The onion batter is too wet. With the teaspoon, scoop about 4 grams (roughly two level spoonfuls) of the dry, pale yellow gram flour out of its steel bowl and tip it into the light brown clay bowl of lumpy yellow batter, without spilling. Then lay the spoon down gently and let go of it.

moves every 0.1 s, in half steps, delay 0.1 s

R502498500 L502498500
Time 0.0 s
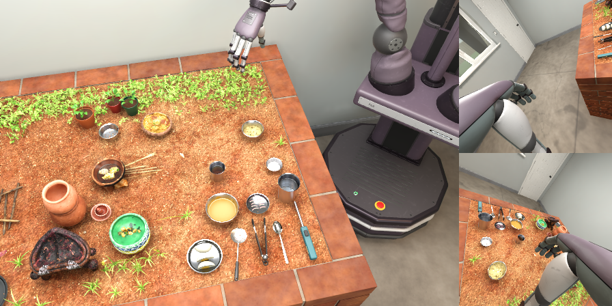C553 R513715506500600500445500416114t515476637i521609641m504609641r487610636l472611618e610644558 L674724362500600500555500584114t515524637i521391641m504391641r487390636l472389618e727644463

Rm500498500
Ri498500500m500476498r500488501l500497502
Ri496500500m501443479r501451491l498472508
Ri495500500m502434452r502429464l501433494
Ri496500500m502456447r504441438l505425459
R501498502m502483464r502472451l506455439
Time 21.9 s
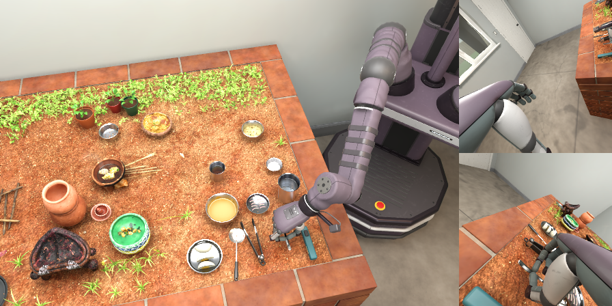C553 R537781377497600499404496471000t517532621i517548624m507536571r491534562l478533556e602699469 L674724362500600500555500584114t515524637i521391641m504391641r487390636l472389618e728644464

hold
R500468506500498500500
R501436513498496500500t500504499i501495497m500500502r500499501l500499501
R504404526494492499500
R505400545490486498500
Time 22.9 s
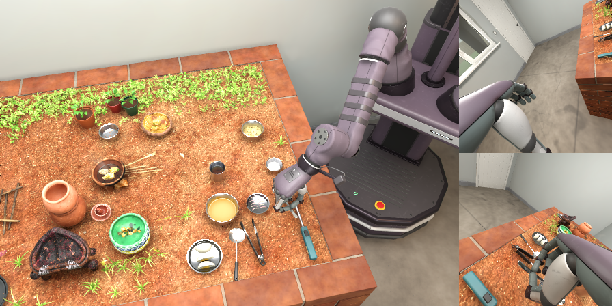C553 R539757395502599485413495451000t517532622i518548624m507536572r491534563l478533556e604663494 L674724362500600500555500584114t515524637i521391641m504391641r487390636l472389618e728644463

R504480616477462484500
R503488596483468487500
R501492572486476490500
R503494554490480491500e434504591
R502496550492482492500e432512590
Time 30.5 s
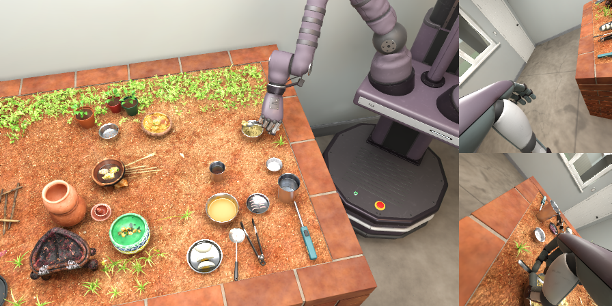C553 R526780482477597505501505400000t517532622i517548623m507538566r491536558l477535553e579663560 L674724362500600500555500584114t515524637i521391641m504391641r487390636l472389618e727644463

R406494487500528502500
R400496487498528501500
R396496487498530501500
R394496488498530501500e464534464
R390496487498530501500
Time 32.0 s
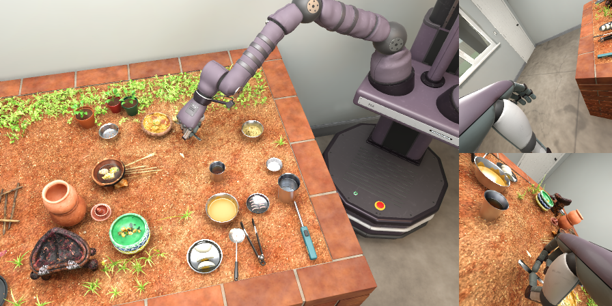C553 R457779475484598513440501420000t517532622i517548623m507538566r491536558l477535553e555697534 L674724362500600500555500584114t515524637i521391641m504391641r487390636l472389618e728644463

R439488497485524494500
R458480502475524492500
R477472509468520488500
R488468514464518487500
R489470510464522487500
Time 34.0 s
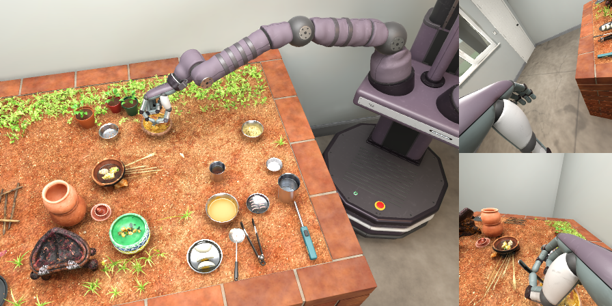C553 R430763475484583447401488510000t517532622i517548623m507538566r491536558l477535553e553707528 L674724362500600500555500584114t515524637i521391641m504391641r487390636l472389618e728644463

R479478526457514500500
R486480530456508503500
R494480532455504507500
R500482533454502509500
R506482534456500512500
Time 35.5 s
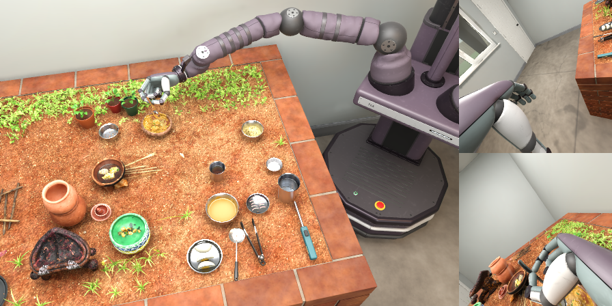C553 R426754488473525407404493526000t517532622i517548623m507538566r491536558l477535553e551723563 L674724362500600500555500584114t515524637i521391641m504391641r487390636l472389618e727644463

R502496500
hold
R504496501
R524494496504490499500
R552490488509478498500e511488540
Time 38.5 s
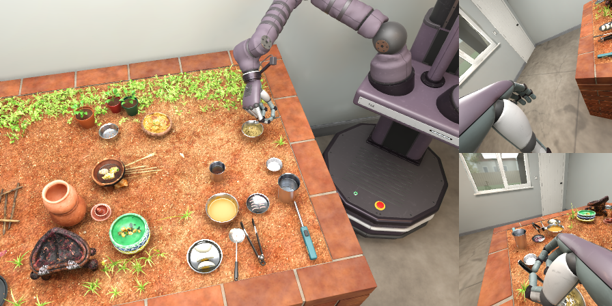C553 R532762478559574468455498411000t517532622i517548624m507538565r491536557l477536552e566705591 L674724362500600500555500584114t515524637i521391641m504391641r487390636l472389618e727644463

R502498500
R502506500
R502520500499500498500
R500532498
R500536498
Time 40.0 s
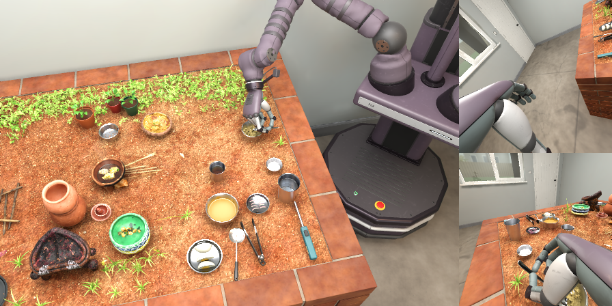C553 R531775477551580468448499415000t517532622i517548624m507538565r491536557l477536552e566701590 L674724362500600500555500584114t515524637i521391641m504391641r487390636l472389618e727644463

R495510495511518515500
R495510495511518513500
R495510495513518514500
R493508494512518511500
R493508494514518512500
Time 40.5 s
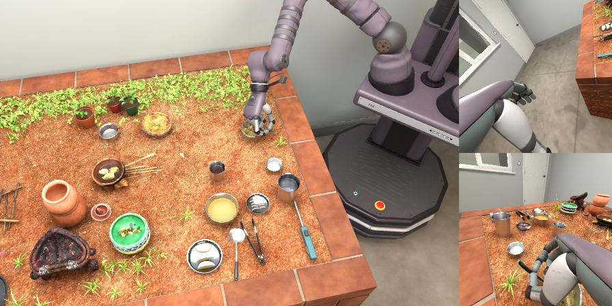C553 R529778476539587470437501422000t517532622i517548624m507538565r491536557l477536552e569685581 L674724362500600500555500584114t515524637i521391641m504391641r487390636l472389618e727644463

R493508494514518512500
R496506493513516514500
R500502494514512512500
R499498496514510512500
R501498496516506512500
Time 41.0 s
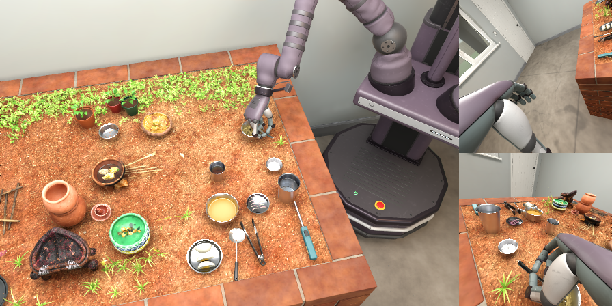C553 R527780475527593475428502431000t517532622i517548624m507538565r491536557l477536552e575666559 L674724362500600500555500584114t515524637i521391641m504391641r487390636l472389618e727644463

R503500497516504512500
R504500499516502512500
R504500499516500512500
R504500499516500512500
R505502497517500513500
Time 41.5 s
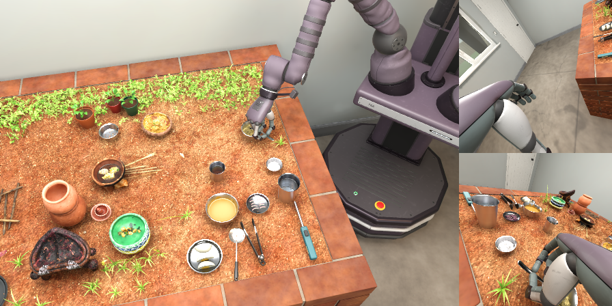C553 R527781474518597485426503433000t517532622i517548624m507538565r491536557l477536552e583658540 L674724362500600500555500584114t515524637i521391641m504391641r487390636l472389618e727644463

R505504497517500513500
R505502495519498515500
R505500497521498516500
R505500495521498516500
R505498495521498516500
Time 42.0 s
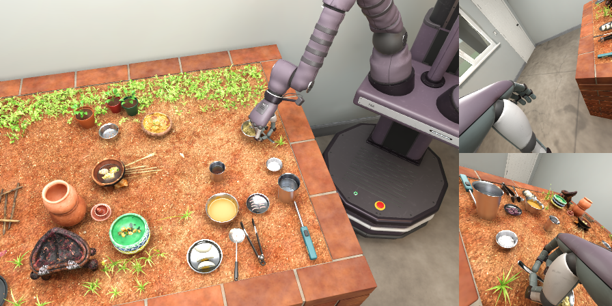C553 R528782474509600496426505433000t517531622i517548624m507538565r491536557l477536552e590655526 L674724362500600500555500584114t515524637i521391641m504391641r487390636l472389618e727644463

R507498496521498516500
R508496494520498517500
R508496494520496517500
R508496494521496516500
R507496498517496513500
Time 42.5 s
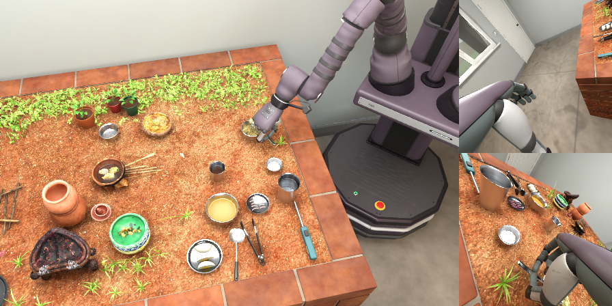C553 R528781473497599512426506433000t517531622i517548624m507538565r491536557l477536552e604655506 L674724362500600500555500584114t515524637i521391641m504391641r487390636l472389618e727644463

hold
R502498500505500505500
hold
hold
R500498502
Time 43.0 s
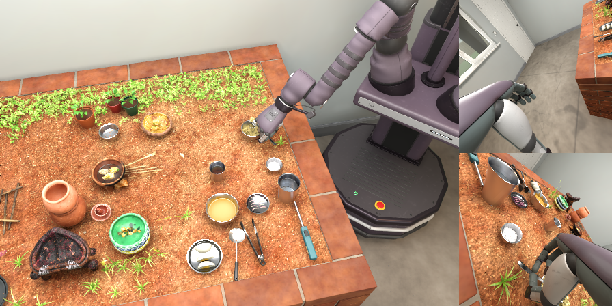C553 R529781473491598519427507432000t517531622i517548624m507538565r491536557l477536552e611657497 L674724362500600500555500584114t515524637i521391641m504391641r487390636l472389618e727644463

hold
hold
R481494501499500498500
R458490502
R435486502497498497500
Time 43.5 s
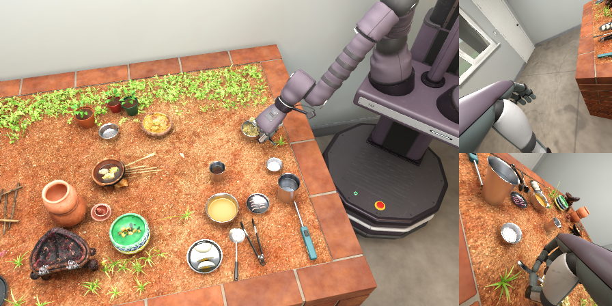C553 R527781473491598519427507432000t517531622i517548624m507538565r491536557l477536552e608657499 L674724362500600500555500584114t515524637i521391641m504391641r487390636l472389618e727644463

R425488504
R417490504
R411494503498500501500
R406496503
R403498503497500503500
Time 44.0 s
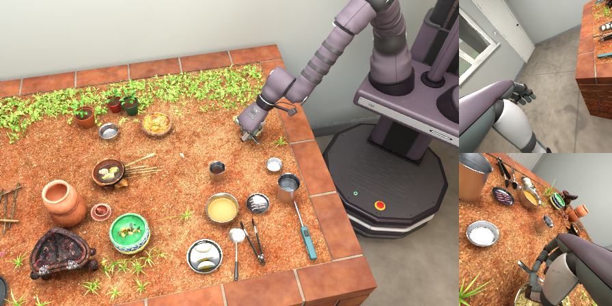C553 R512779473492598518427507432000t517531622i517548624m507538565r491536557l477536552e596660506 L674724362500600500555500584114t515524637i521391641m504391641r487390636l472389618e727644463

R400498504497498503500
R398498503495498503500
R396496505495498505500
R394496504
R392496504495500505500
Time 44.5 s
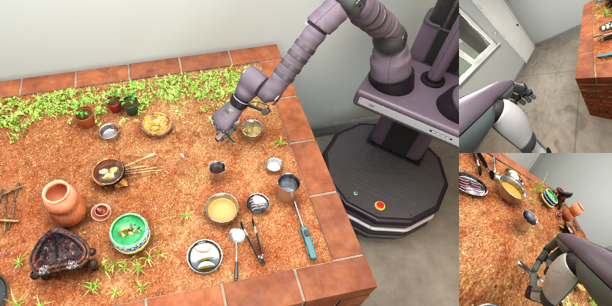C553 R489779473491598516428505431000t517531622i517548624m507538565r491536557l477536552e580668513 L674724362500600500555500584114t515524637i521391641m504391641r487390636l472389618e728644463

R394498503
R398498503495498503500
R404496503
R410496504496498501500
R415496502496500501500
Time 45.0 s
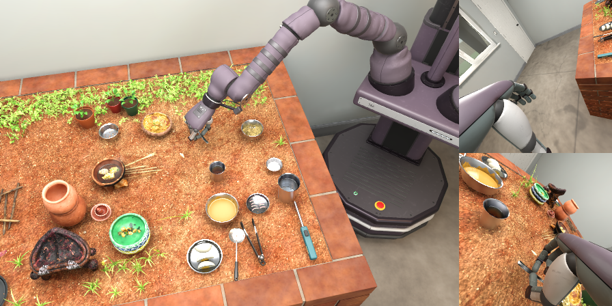C553 R466779474489598514428502430000t517531622i517548624m507538565r491536557l477536552e565683520 L674724362500600500555500584114t515524637i521391641m504391641r487390636l472389618e728644463

R421496501494500500500
R429494503492500500500
R443490504484502498500
R457484508477506494500
R473474510469512490500
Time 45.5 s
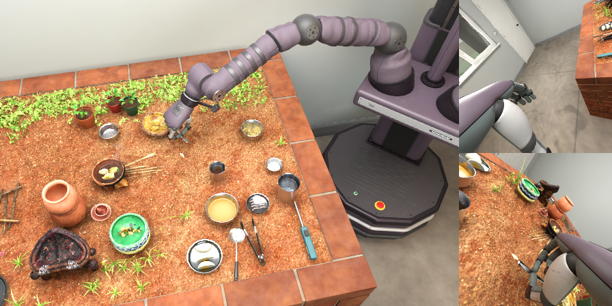C553 R449779474491599507428498430000t517531622i517548624m507538565r491536557l477536552e555705522 L674724362500600500555500584114t515524637i521391641m504391641r487390636l472389618e728644463

R485470511466518489500t499510495
R488468507464524489500
R485472502466528489500
R480476499467532492500
R477480501471536493500
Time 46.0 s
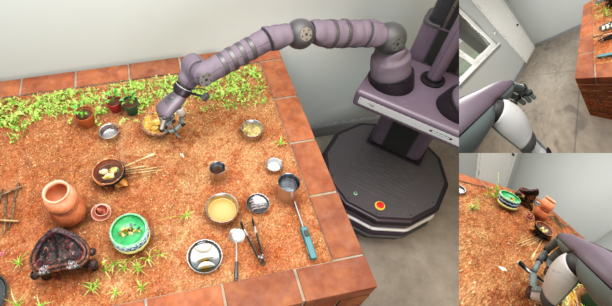C553 R444773474498598483418489444000t517531622i517548624m507538565r491536557l477536552e553709526 L674724362500600500555500584114t515524637i521391641m504391641r487390636l472389618e728644463

R475478502473538493500
R473478501475540494500
R471478501475540494500
R470480503475540494500
R471480507474538496500
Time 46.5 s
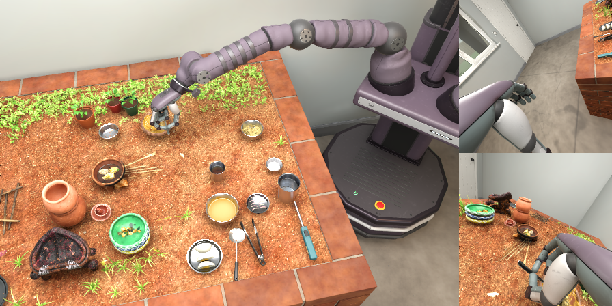C553 R439769473496594466406485470000t517531622i517548624m507538565r491536557l477536552e553709525 L674724362500600500555500584114t515524637i521391641m504391641r487390636l472389618e728644463

R473482508474538496500
R472480512474540496500
R472480512474540496500
R474480514472536495500
R475480517468532494500
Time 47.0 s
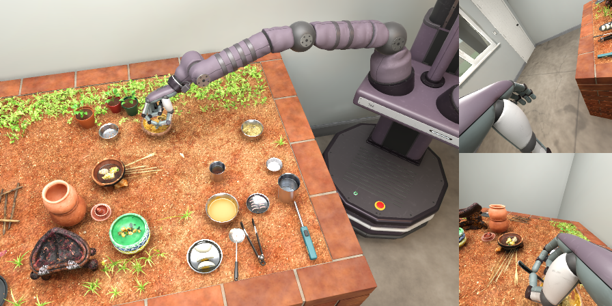C553 R431765474487586450401486503000t517531622i517548624m507538565r491536557l477536552e554709523 L674724362500600500555500584114t515524637i521391641m504391641r487390636l472389618e728644463

R476478521462524495500
R477476525460518496500
R483476529457510500500
R488478530454504503500
R496480532452502509500
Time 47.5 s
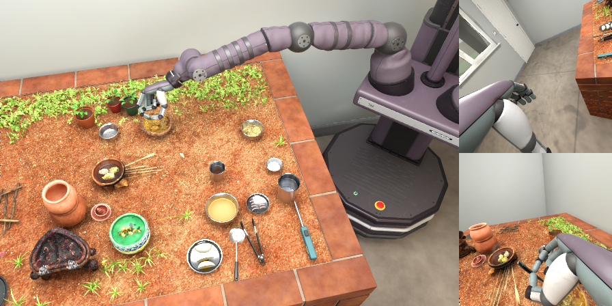C553 R426761477480570431403494523000t517531622i517548624m507538565r491536557l477536552e552711526 L674724362500600500555500584114t515524637i521391641m504391641r487390636l472389618e728644463

R500482535454500511500
R506482534455500514500
R508484535455500514500
R511486538453500513500
R509486539456500512500
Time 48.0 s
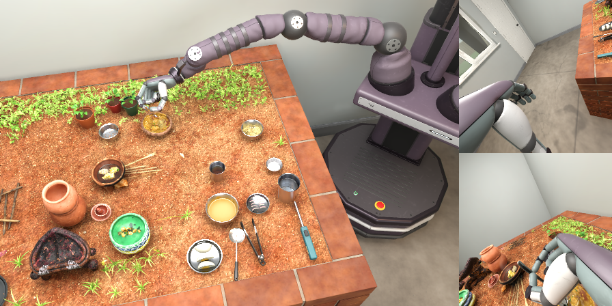C553 R425756483475538411403495525000t517531622i517548624m507538565r491536557l477536552e550716551 L674724362500600500555500584114t515524637i521391641m504391641r487390636l472389618e727644463

R507488531469500509500
hold
R505494503493498502500
hold
hold
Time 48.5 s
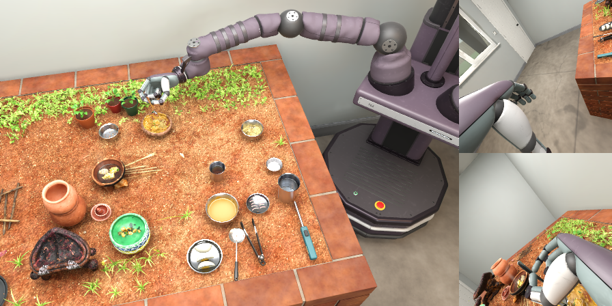C553 R426754488473520406404495526000t517531622i517548624m507538565r491536557l477536552e550723559 L674724362500600500555500584114t515524637i521391641m504391641r487390636l472389618e727644463

hold
hold
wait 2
R505494497
hold
R505494497
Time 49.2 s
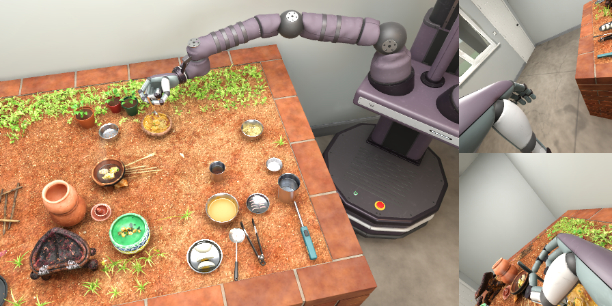C553 R426754488474520406403495526000t517531622i517548624m507538565r491536557l477536552e550723559 L674724362500600500555500584114t515524637i521391641m504391641r487390636l472389618e727644463

R502496499
hold
hold
R535492492506486500500
R568488484513470499500
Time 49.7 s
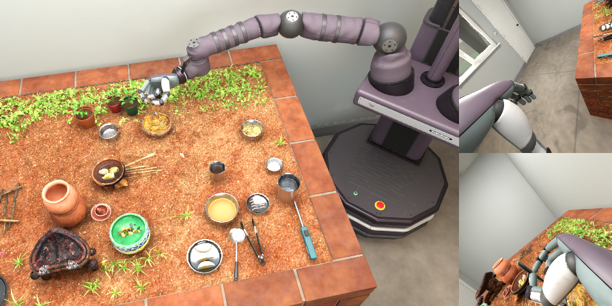C553 R426754487474520406403495526000t517531622i517548624m507538565r491536557l477536552e550722558 L674724362500600500555500584114t515524637i521391641m504391641r487390636l472389618e727644463

R594484478518458500500
R600486478518454500500
R603488476518454500500
R605490477518454500500
R607494477520454503500
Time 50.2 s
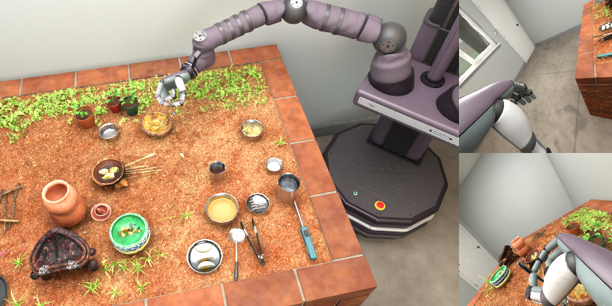C553 R447752482503532405400494495000t517531622i517548624m507538565r491536557l477536552e553713567 L674724362500600500555500584114t515524637i521391641m504391641r487390636l472389618e727644463

R609496478519454505500
R610496480519454505500
R612498480519452505500
R614498481517452506500
R613502483517452506500
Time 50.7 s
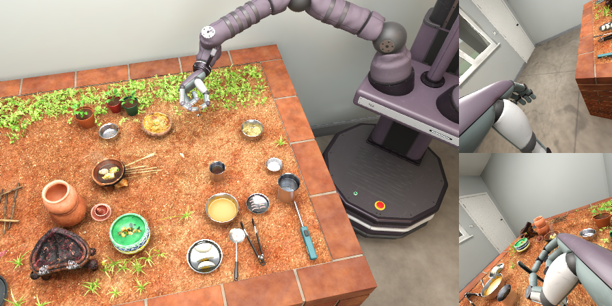C553 R471753478532545417408495462000t517531622i517548624m507538565r491536557l477536552e556704571 L674724362500600500555500584114t515524637i521391641m504391641r487390636l472389618e727644463

R615504485516454508500
R617504486518454509500
R619508486518454511500
R618510488516454510500
R620514491516454510500
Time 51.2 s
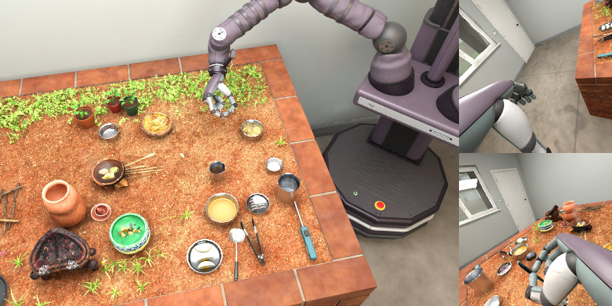C553 R500756476555559441429496430000t517531622i517548624m507538565r491536557l477536552e560694572 L674724362500600500555500584114t515524637i521391641m504391641r487390636l472389618e727644463

R619516493516454510500
R617516494514456512500
R612518497513458514500
R605518499511460513500
R597518501512464511500
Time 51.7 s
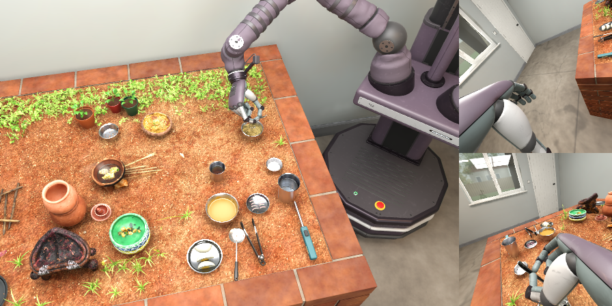C553 R523760476564568465452499412000t517531622i517548624m507538565r491536557l477536552e563688572 L674724362500600500555500584114t515524637i521391641m504391641r487390636l472389618e727644463

R565512502506476508500
R533504502503488503500
hold
hold
R502498500
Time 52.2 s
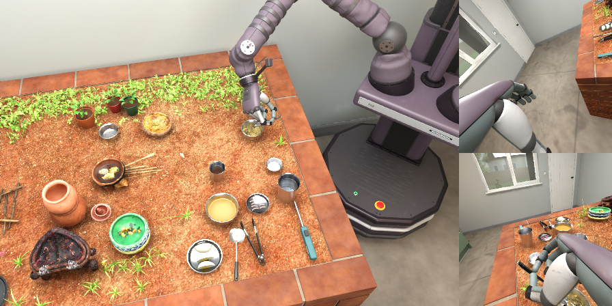C553 R533762477565572476465501406000t517531622i517548624m507538565r491536557l477536552e565684571 L674724362500600500555500584114t515524637i521391641m504391641r487390636l472389618e727644463

hold
hold
hold
R501500502
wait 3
R499512504
R497526505500502498500
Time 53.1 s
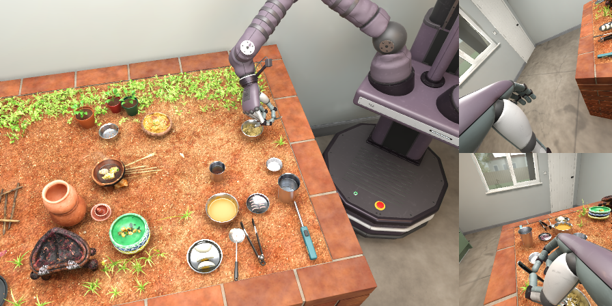C553 R533763477565572476465501406000t517531622i517548624m507538565r491536557l477536552e565684571 L674724362500600500555500584114t515524637i521391641m504391641r487390636l472389618e727644463

R495536505
R497534503
R500530502
R504526501
R504520501501500504500
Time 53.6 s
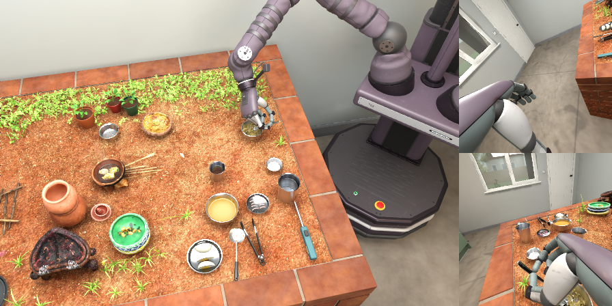C553 R532769478566571476464502407000t517531622i517548624m507538565r491536557l477536552e563688571 L674724362500600500555500584114t515524637i521391641m504391641r487390636l472389618e727644463

R504516501502500507500
R502512500505500512500
R500510500506500516500
R500508502508500518500
R500508502508500518500
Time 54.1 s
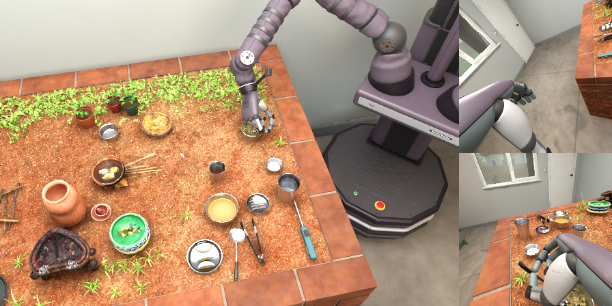C553 R532774478562575478464502407000t517531622i517548624m507538565r491536557l477536552e563688570 L674724362500600500555500584114t515524637i521391641m504391641r487390636l472389618e727644463

R497508503508500518500
R498508501508500518500
R497508503508500516500
R497508503506500516500
R495508503507500514500
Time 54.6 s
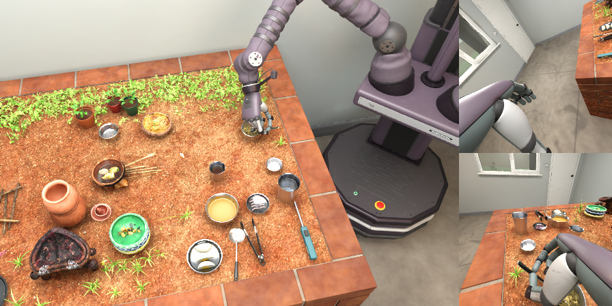C553 R531776479551584482464502407000t517531622i517548624m507538565r491536557l477536552e565682568 L674724362500600500555500584114t515524637i521391641m504391641r487390636l472389618e727644463

R495506505507500514500
R497506503507500514500
R497508503506500516500
R500506500508500518500
R504504499509500521500t499511495i502491495
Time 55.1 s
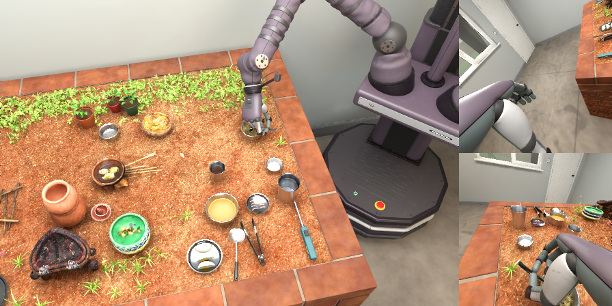C553 R529779480541590487464503407000t517531622i517548624m507538565r491536557l477536552e567678566 L674724362500600500555500584114t515524637i521391641m504391641r487390636l472389618e727644463

R506502500509500521500
R509502498509500523500
R508504500511500523500
R511504497511500523500
R511504499511500523500
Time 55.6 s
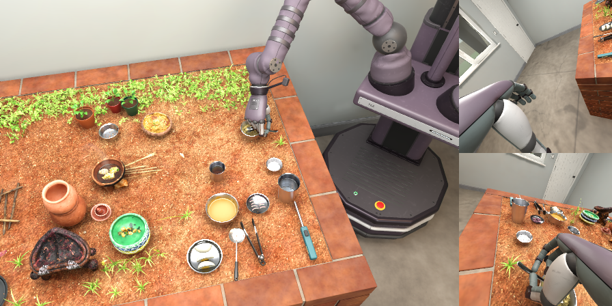C553 R529781480527596493463504407000t517532622i518548624m507538565r491536557l477536552e571671562 L674724362500600500555500584114t515524637i521391641m504391641r487390636l472389618e727644463

R511502499511500523500
R509502498511500523500
R509500496511500523500
R509500498511500523500
R509496498511500523500
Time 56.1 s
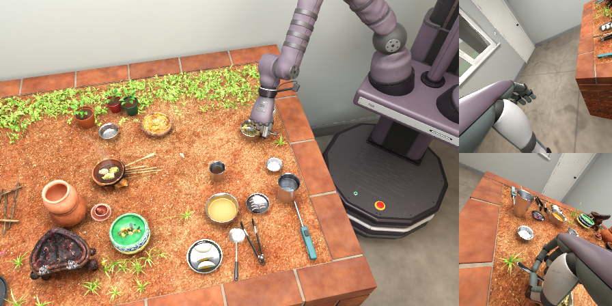C553 R530782479510599501462505408000t517532622i518548624m507538565r491536557l477536552e577663553 L674724362500600500555500584114t515524637i521391641m504391641r487390636l472389618e727644463

R509496498509500521500
R509494498508500516500
R506496500506500516500
R506496500506500516500
R506496500508500516500
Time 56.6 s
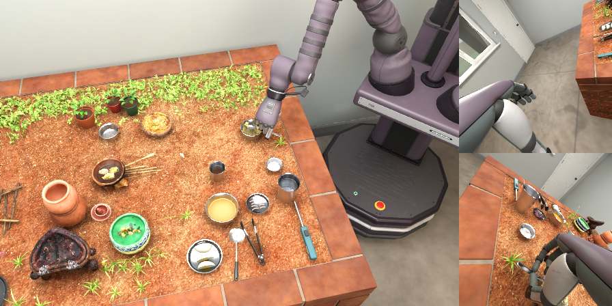C553 R531782479495600508461505408000t517532622i518548624m507538565r491536557l477536552e587655538 L674724362500600500555500584114t515524637i521391641m504391641r487390636l472389618e727644463

R504494499508500516500
R504494501507500512500
R501494502
hold
hold
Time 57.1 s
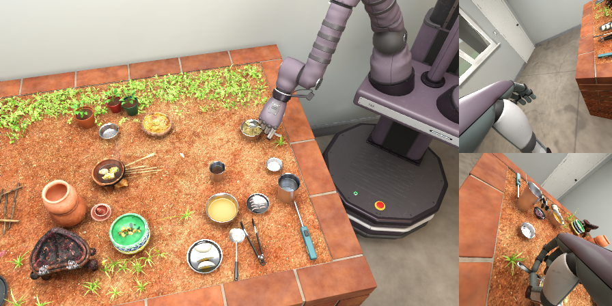C553 R531781479486598512461506408000t517532622i518548624m507538565r491536557l477536552e594652529 L674724362500600500555500584114t515524637i521391641m504391641r487390636l472389618e727644463

hold
hold
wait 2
R500498502
hold
hold
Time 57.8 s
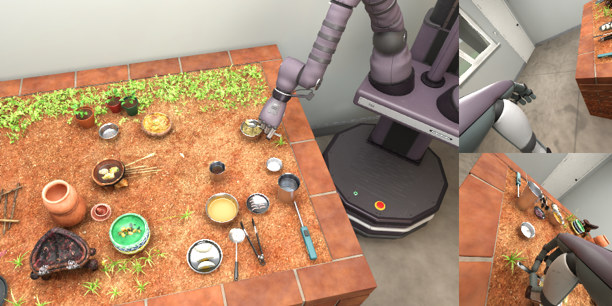C553 R531781479486598513461506408000t517532622i518548624m507538565r491536557l477536552e594652529 L674724362500600500555500584114t515524637i521391641m504391641r487390636l472389618e727644463

hold
R478494499500504502500
R453492497501510504500
R430490493501514504500
R419490492501514504500
R409492494500516502500
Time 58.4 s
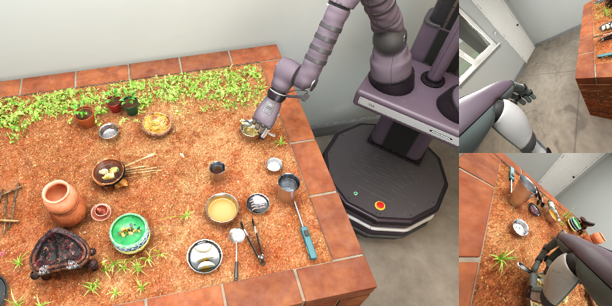C553 R524780478485598514457506410000t517532622i518548624m507538565r491536557l477536552e592654527 L674724362500600500555500584114t515524637i521391641m504391641r487390636l472389618e727644463

R402494494500516502500
R394496494498516501500t500511495
R390498495497516503500
R386498496497516503500
R386498496495518503500
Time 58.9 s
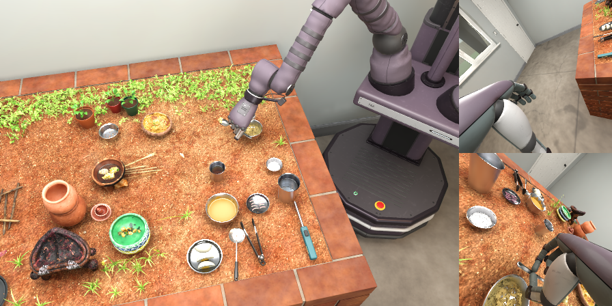C553 R500779477486598515445505417000t517532622i518548624m507538565r491536557l477536552e580664523 L674724362500600500555500584114t515524637i521391641m504391641r487390636l472389618e727644463

R382498495495518503500
R382498495495518503500
R382498495497516503500
R387496497497516503500
R394496496495514503500
